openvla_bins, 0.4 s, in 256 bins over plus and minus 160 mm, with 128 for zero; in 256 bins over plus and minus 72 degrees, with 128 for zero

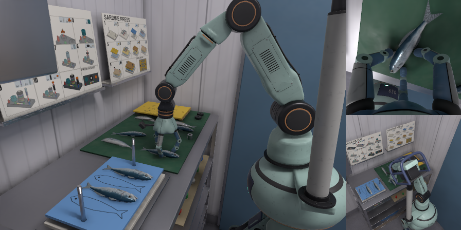R -34 144 894, -4 93 36, 35 -32 88, 52, tips 0 -34 146, 30 17 146, -30 17 146. Base. Camera 1381, 4 -93 -36

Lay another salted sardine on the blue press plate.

128 131 129 128 128 128 72 128 135 128 122 125 128 134 124 128 128 128 128
